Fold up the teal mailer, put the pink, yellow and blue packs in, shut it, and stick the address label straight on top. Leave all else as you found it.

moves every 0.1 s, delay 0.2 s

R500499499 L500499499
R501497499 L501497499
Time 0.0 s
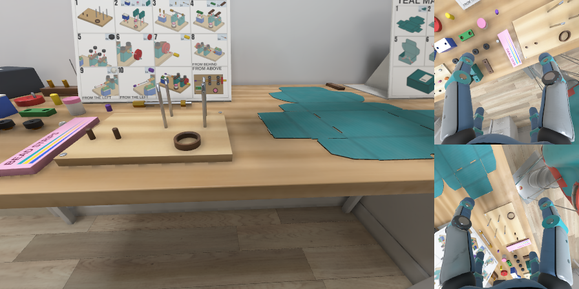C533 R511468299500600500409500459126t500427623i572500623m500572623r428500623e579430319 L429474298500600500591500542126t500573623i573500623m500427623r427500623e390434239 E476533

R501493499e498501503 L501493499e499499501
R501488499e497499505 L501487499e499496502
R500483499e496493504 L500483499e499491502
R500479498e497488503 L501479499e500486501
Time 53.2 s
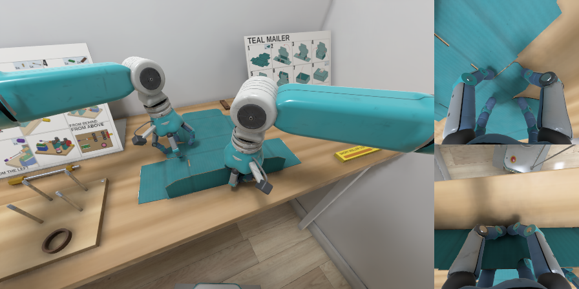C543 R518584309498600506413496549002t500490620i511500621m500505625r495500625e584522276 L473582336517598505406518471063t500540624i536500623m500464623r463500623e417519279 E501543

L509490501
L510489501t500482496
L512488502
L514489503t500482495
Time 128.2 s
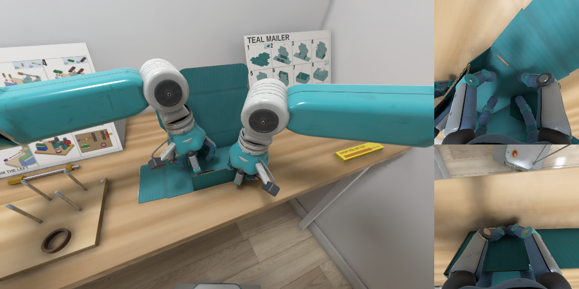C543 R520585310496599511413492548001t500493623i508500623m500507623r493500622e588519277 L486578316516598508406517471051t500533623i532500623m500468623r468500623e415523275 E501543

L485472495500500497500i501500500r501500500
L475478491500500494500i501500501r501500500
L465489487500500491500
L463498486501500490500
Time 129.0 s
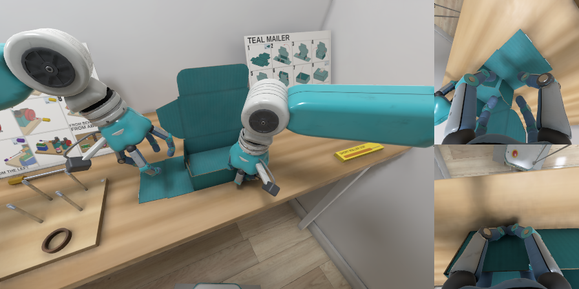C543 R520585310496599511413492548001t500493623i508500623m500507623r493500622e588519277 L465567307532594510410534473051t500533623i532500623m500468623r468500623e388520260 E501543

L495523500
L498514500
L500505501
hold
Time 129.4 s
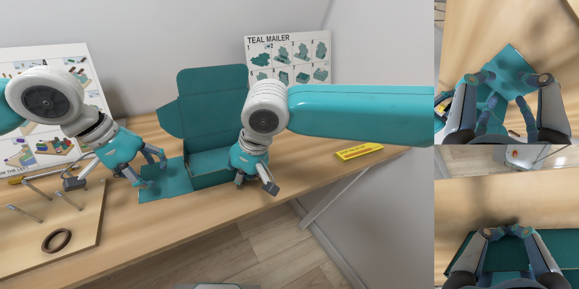C543 R520585310496599511413492548001t500493623i508500623m500507623r493500622e588519277 L462577306533594510410534473051t500533623i532500623m500468623r468500623e388523257 E501543

hold
L500501500500499500500t500504500i504500500m500495500r495500500
L501502500t500513500i513500500m500487500r487500500
Lt500517500i517500500m500483500r483500500
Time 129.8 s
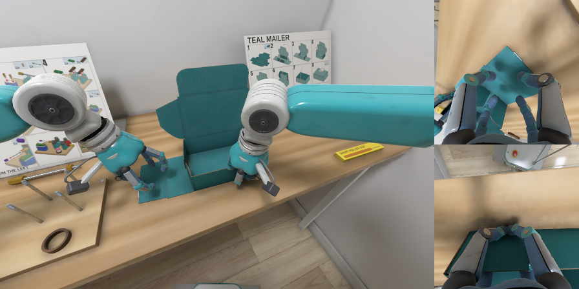C543 R520585310496599511413492548001t500493623i508500623m500507623r493500622e588519277 L462578306533594510410534473051t500533623i533500623m500468623r468500623e388523256 E501543

L500500501
hold
Lt500502500
hold
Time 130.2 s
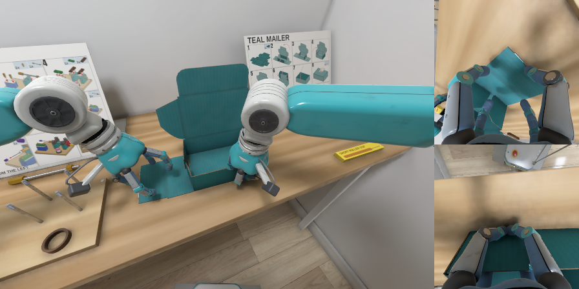C543 R520585310496599511413492548001t500493623i508500623m500507623r493500622e588519277 L462578306533594510410534472083t500549623i548500624m500452623r452500623e388523256 E501543

hold
L500501501
L500503501
L500505501
L500505501
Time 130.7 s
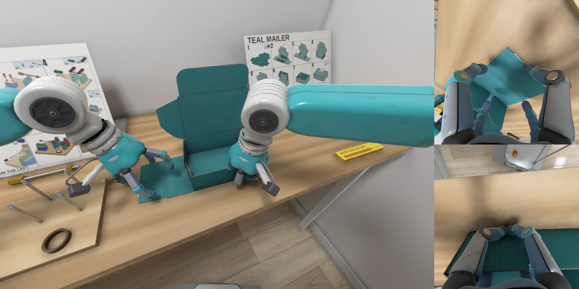C543 R520585310496599511413492548001t500493623i508500623m500507623r493500622e588519277 L462579306533594510410534472086t500550623i550500623m500451623r450500623e388523256 E501543

L500505501
L500504501
L500500501
hold
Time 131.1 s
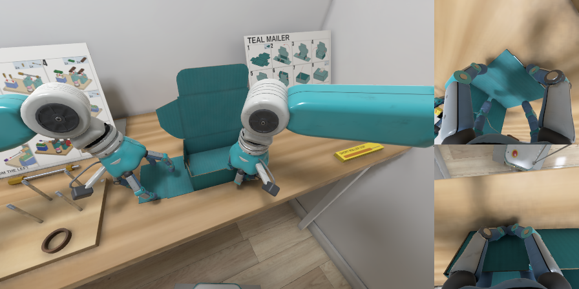C543 R520585310496599511413491548001t500493623i508500623m500507623r493500622e588519277 L462580306533594510410534472086t500550623i550500623m500450623r450500623e389524256 E501543

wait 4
L500500502
L502500503
L504501504
L505501503
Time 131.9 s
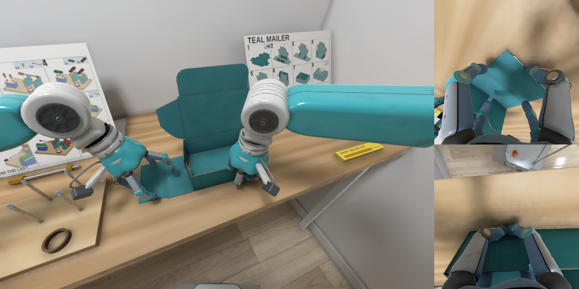C543 R520585310496599511413492548001t500493623i508500623m500507623r493500622e588519277 L462580306533594510410534472086t500550623i550500623m500450623r450500623e389524256 E501543

L506501503
L506501503t500499501
L506501503
L506501502
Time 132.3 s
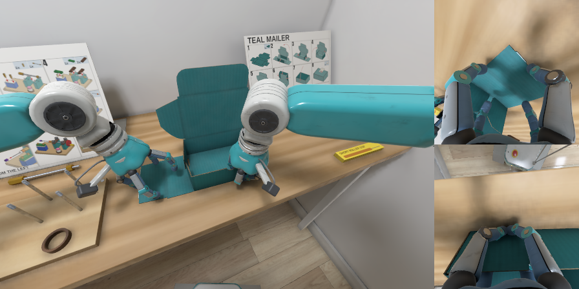C543 R520585310496599511413492548001t500493623i508500623m500507623r493500622e588519277 L464580307532594510410534472087t500551623i550500623m500450623r450500623e391524258 E501543

L506502502
L507502503t500494500
L508502503
Lt500490501
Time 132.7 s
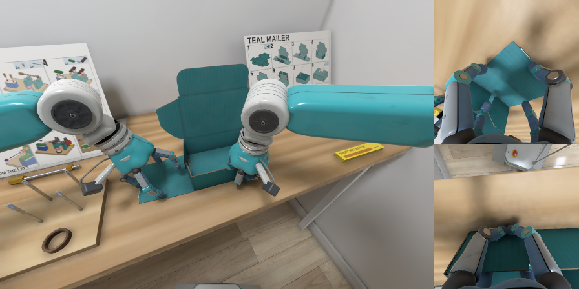C543 R520585310496599511413492548001t500493623i508500623m500507623r493500622e588519277 L466580308531594510410533472091t500556623i550500623m500450623r450500623e393525259 E501543

Lt500488501
Lt500486501
Lt500484501
L505501502500500497500t500483501
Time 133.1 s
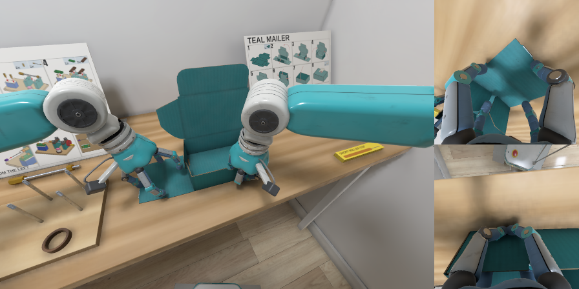C543 R520585310496599511413492548001t500493623i508500623m500507623r493500622e588519277 L467580308531595510410532472094t500558623i550500623m500450623r450500623e393525260 E501543

L505499502t500481500
L506497502t500480500
L506495502501500497500t500479500
L507493502t500478499
L508491502t500477499
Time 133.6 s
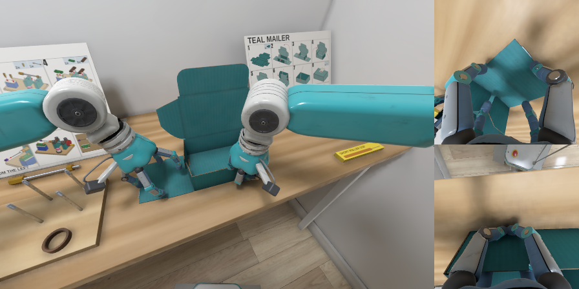C543 R520585310497599511413492548001t500493623i508500623m500507622r493500622e588519277 L466580308531595509410532471093t500557623i550500623m500450623r450500623e393524259 E501543

L509489503t500476498
L510488503t500475498
L511488504t500475498
L513488504t500474498
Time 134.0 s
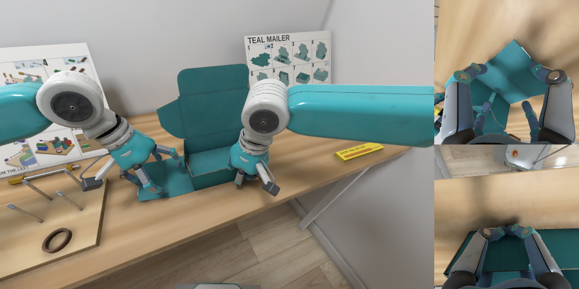C543 R521585310497599511413492548001t500493623i508500623m500507622r493500622e588519277 L467577308530595510410532471091t500555623i550500623m500450623r450500623e393523261 E501543

L515488505t500474497
L517489505t500473497
L519490506t500473497
L521492507t500474497
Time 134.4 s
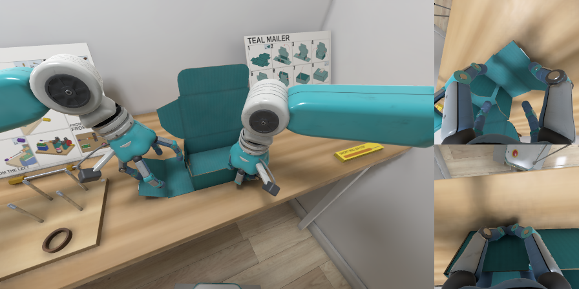C543 R521585310497599511413492548001t500493623i508500623m500507622r493500622e588519277 L469571309530595509410531471089t500553623i550500623m500450623r450500623e394522264 E501543

L521496507
L517499506t500493500
L510495504t500511503
L501489501t500520503
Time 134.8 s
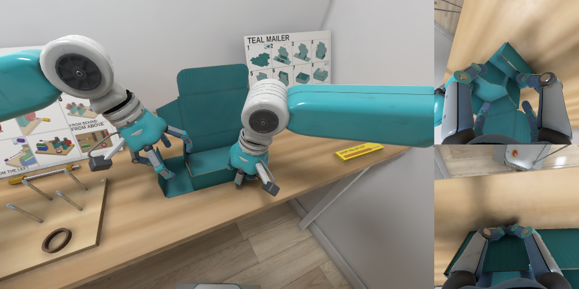C543 R520585310496599511413491548001t500493623i508500623m500507623r493500622e588519277 L475568311531595510410532471064t500528620i550500623m500450623r450500623e398522267 E501543

L492486499t500519502
L478494494t500512501
L467506489
L469520490500500498500t500502500
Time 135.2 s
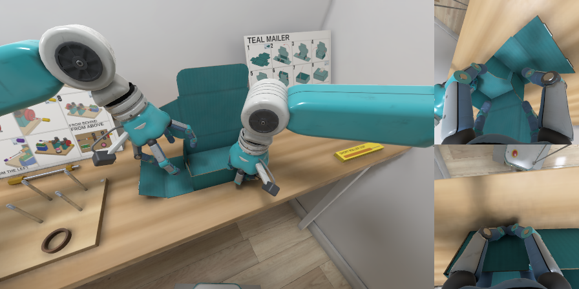C543 R520585310496599511413491548001t500493623i508500623m500507623r493500622e588519277 L475563310533594510411534472083t500547623i550500623m500450623r450500623e395521266 E501543

L479529494501500496500
L493530499501500497500
L507525503501500497500
L517512506501500495500
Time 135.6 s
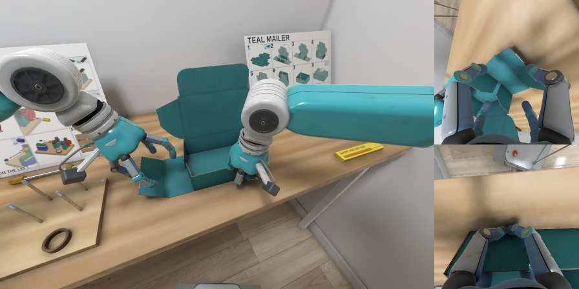C543 R520585310496599511413492548001t500493623i508500623m500507623r493500622e588519277 L464571306536593511412537472086t500550623i550500623m500450623r450500623e388522258 E501543

L521498508502500494500
L520488508502500494500
L518484507501500496500
L516482506501500497500
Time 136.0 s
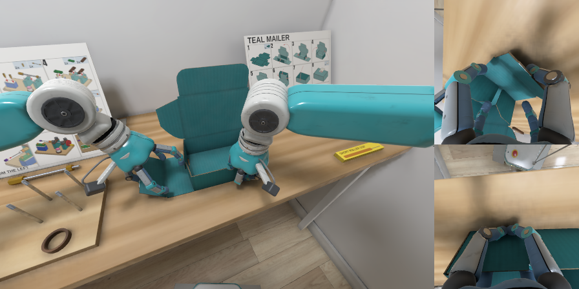C543 R520585310496599511413492548001t500493623i508500623m500507623r493500622e588519277 L471576309543589513415545473086t500550623i550500623m500450623r450500623e393526257 E501543

L516481506501500497500
L516481506500500497500
L518481507
L521482508
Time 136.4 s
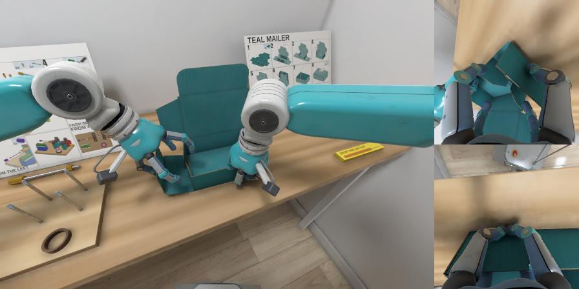C543 R520585310496599511413492548001t500493623i508500623m500507623r493500622e588519277 L479568311547587515417549474088t500552623i550500623m500450623r450500623e396525261 E501543

L524484509t500497500
L524487509
L524490509t500497500
L525494509
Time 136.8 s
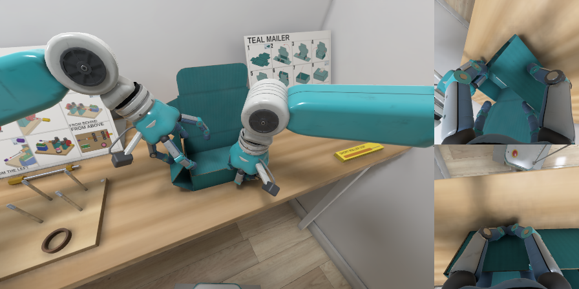C543 R520585310496599511413492548001t500493623i508500623m500507623r493500622e588519277 L488561314548587514418550474087t500551623i550500623m500450623r450500623e404524268 E501543

L521497508
L500495501
L477492494
L465494491500500502500
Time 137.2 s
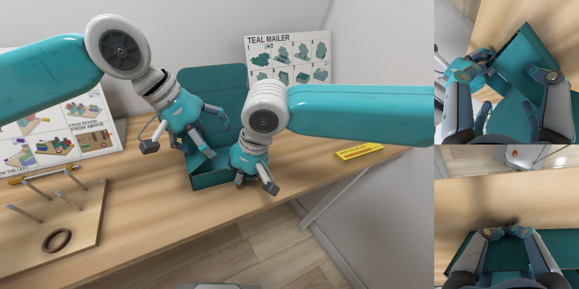C543 R520585310496599511413491548001t500493623i508500623m500507623r493500622e588519277 L497558317548587514417550474085t500549623i550500623m500450623r450500623e409523272 E501543

L462499490499500505500t500501500
L462502489498500506500
L462504488498500506500
L463506487498500504500
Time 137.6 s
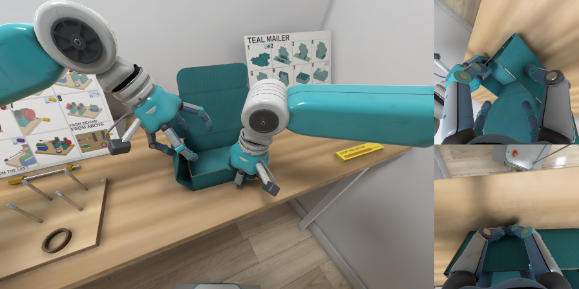C543 R520585310496599511413492548001t500493623i508500623m500507623r493500622e588519277 L484556313545588514416547473085t500549623i550500623m500450623r450500623e400522268 E501543

L465508486
L472508488e478499477
L480506491e486500483
L490503496
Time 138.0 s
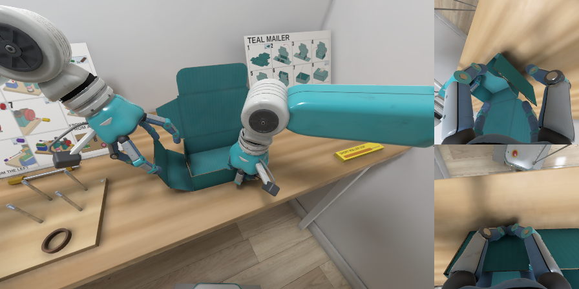C543 R520585310496599511413492548001t500493623i508500623m500507623r493500622e588519277 L466559306539591512413541472086t500550623i550500623m500450623r450500623e385519258 E501543

hold
hold
L500500502500500501500t500490500i507500500m500510500r508500500
Lt500485502r509500501
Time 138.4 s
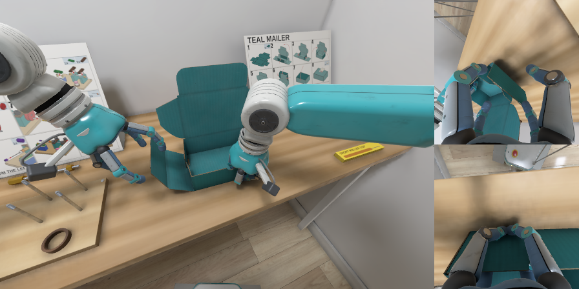C543 R520585310496599511413492548001t500493623i508500623m500507623r493500622e588519277 L463561304540591512413541472086t500550623i550500623m500450623r450500623e383519255 E501543

Lt500490503r505500502
Lt500490503r513500498
Lt500488501r513500498
Lt500485499r513500498
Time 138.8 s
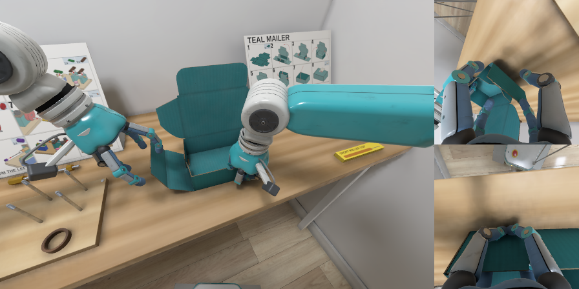C543 R520585310496599511413492548001t500493623i508500623m500507623r493500622e588519277 L463561304539591512413541472063t500536626i556500623m500460623r459500624e383519256 E501543

Lt500484498r513500497
Lt500485497r513500496
Lr512500496
Lr512500495
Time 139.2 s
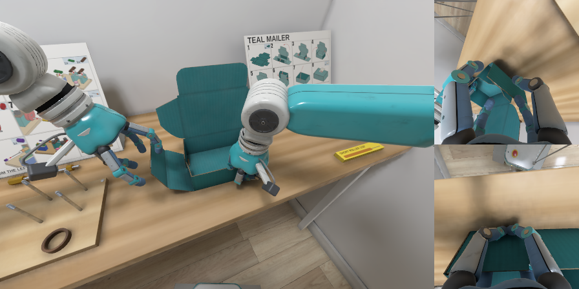C543 R520585310496599511413491548001t500493623i508500623m500507623r493500622e588519277 L463561304539591512413541472043t500517625i556500623m500460623r476500620e383519256 E501543

Lr511500494
Lr511500494
L498500501r511500493
L493501499499496501500r510500493
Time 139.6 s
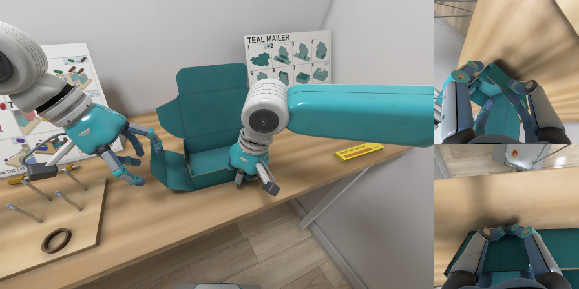C543 R520585310496599511413491548001t500493623i508500623m500507623r493500622e588519277 L463561304539591512413541472038t500512623i556500623m500460623r490500614e383519256 E501543

L487502497499492502500r510500492
L480505494499488504500r509500492
L477509492500485505500r508500491
L485518494502489507500r508500491
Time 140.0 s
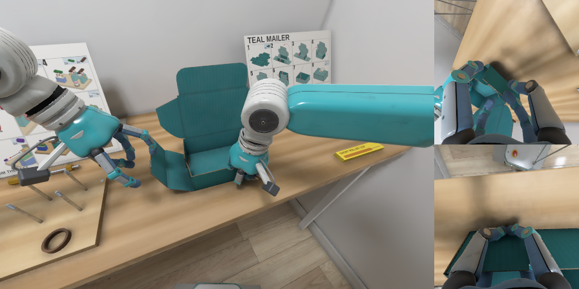C543 R520585310496599511413491548001t500493623i508500623m500507623r493500622e588519277 L457562302534593515415538462038t500512623i556500623m500460623r501500605e380519252 E501543

L496526497503494508500r507500491
L509525500505498503500r507500490
L516520502508499496500r506500490
L521514503511500490500r505500490
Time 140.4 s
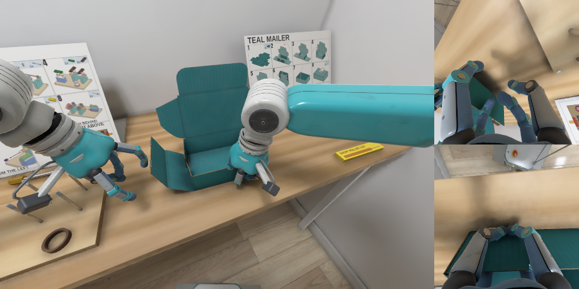C543 R520585310496599511413491548001t500493623i508500623m500507623r493500622e588519277 L454572300525594524417533455038t500512623i556500623m500460623r510500594e382523247 E501543

L524509505511500487500r505500490
L524504506509500488500r504500491
L523501507506501489500
L521498507504501491500
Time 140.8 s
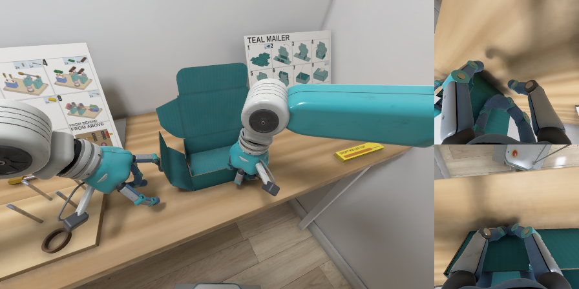C543 R520585310496599511413491548001t500493623i508500623m500507623r493500622e588519277 L465576302539584537424553461038t500512623i556500623m500460623r516500582e385529240 E501543

L519496507503501493500
L517493507502501495500m500499500
L514490507501501496500m500498501
L514491507
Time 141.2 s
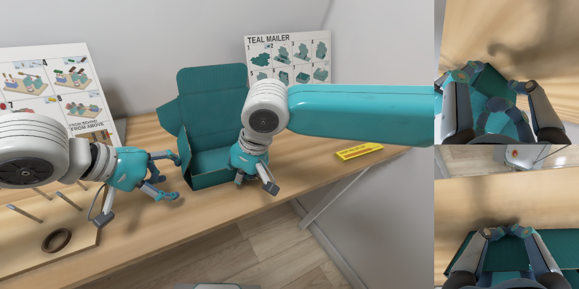C543 R520585310496599511413491548001t500493623i508500623m500507623r493500622e588519277 L474574305549577541430563465037t500512623i556500623m500461623r517500579e389532241 E501543

L515494507500500499500m500497501
L514497507499500501500
L513499507498500503500m500499500
L511502507495500506500m500500499
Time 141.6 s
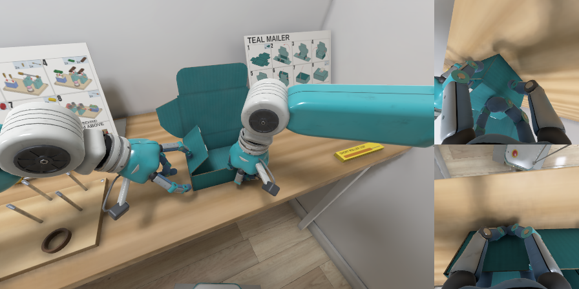C543 R520585310496599511413491548001t500493623i508500623m500507623r493500622e588519277 L480571307550576541431564466039t500512623i556500623m500459624r517500579e394534245 E501543

L510503506493500510500
L507502504491499513500m500501498
L504501503490499514500m500502499
L502501503489500515500
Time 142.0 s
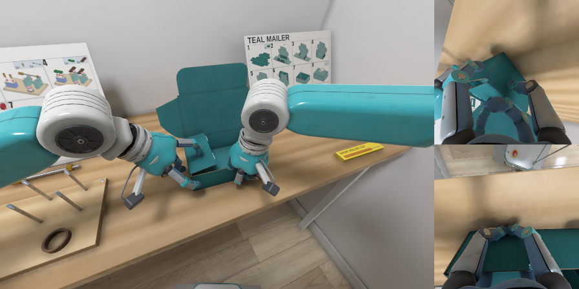C543 R520585310496599511413491548001t500493623i508500623m500507623r493500622e588519277 L484573309539586533424551460038t500512623i556500623m500460622r517500579e402533254 E501543

L502501503489500516500m500501501
L502501503489500516500m500501502
L502502502489500515500m500502502
L502502502489499515500m500502502
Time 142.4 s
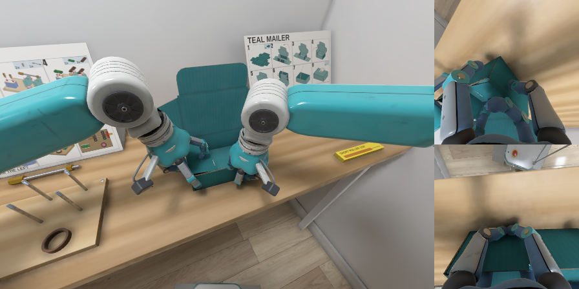C543 R520585310496599511413491548001t500493623i508500623m500507623r493500622e588519277 L484573309518597519415525453037t500512623i556500623m500461623r517500579e412530266 E501543

L502502502490499514500m500501502
L501501502494500509500m500499501
Lm500497499
Lm500495498
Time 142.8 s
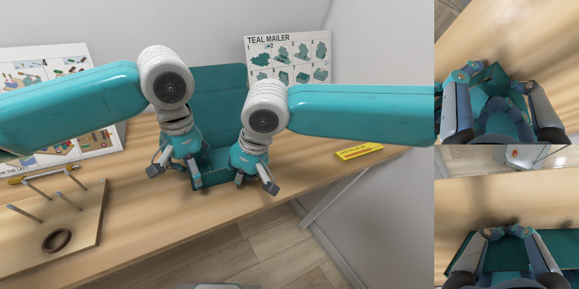C543 R520585310496599511413491548001t500493623i508500623m500507623r493500622e588519277 L485574310499600505413502451037t500512623i556500623m500462625r517500579e422526273 E501543

Lm500495498
Lm500495498
Lm500509501
Lm500509502
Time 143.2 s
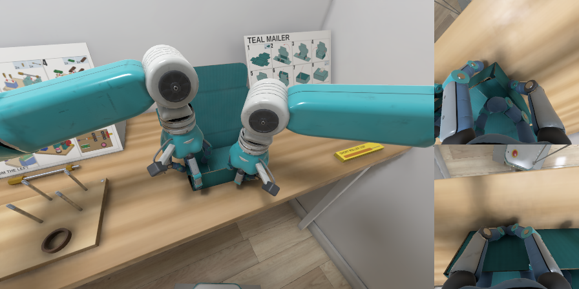C543 R520585310496599511413491548001t500493623i508500623m500507623r493500622e588519277 L485574310499600505413502451042t500512623i556500623m500457623r517500579e422526273 E501543

hold
Lt500499500
hold
Lt500498500
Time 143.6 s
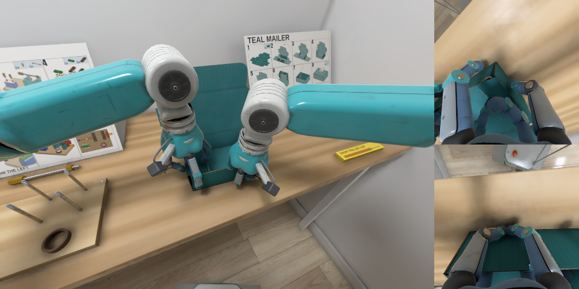C543 R520585310496599511413491548001t500493623i508500623m500507623r493500622e588519277 L485574310499600506413502451039t500512624i556500623m500460625r517500579e422526273 E501543

Lt500497499
hold
Lt500497498
hold
hold
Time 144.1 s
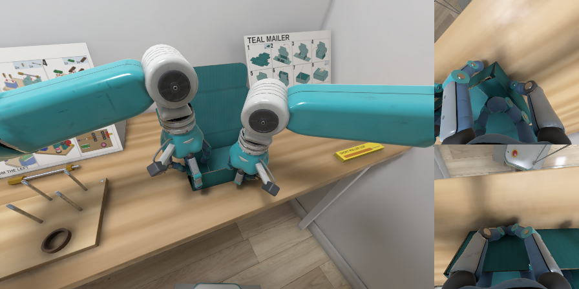C543 R520585310496599511413491548001t500493623i508500623m500507623r493500622e588519277 L485574310499600505413502451038t500511623i556500623m500460625r517500579e422526273 E501543

Lt500501500m500504499
Lm500511500
Lt500502501
hold
Lt500500501m500510499
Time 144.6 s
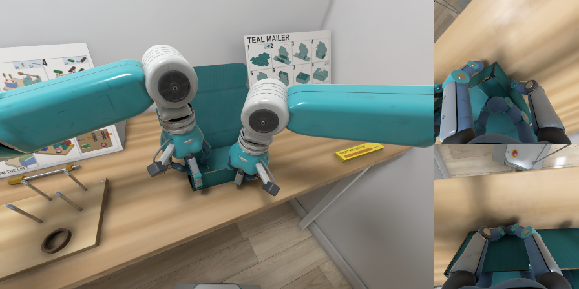C543 R520585310496599511413491548001t500493623i508500623m500507623r493500622e588519277 L485574310499600506413502451038t500513623i556500623m500461626r517500579e422526273 E501543

L499501501499500501500t500499500
hold
Lt500498499
Lt500497498
Lt500497497
Lt500496497
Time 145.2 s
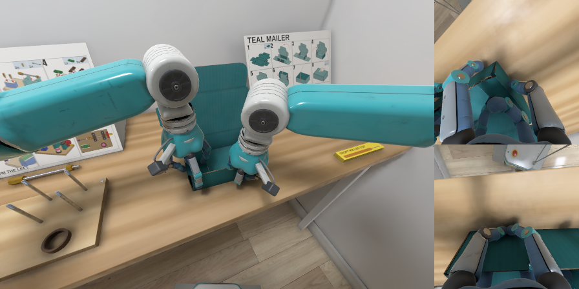C543 R520585310496599511413491548001t500493623i508500623m500507623r493500622e588519277 L485574310499600505413502451037t500513624i556500623m500462626r517500579e422526273 E501543

Lt500496497
hold
Lt500496499m500506499
Lt500497500m500512499
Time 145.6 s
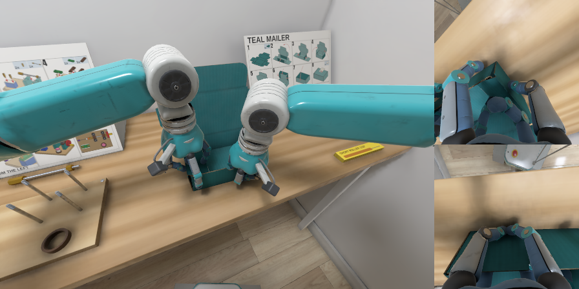C543 R520585310496599511413491548001t500493623i508500623m500507623r493500622e588519277 L485574310499600505413502451036t500511622i556500623m500462626r517500579e422526273 E501543

Lt500498502
hold
Lt500500501m500512498
hold
Lt500501498
Lt500501497
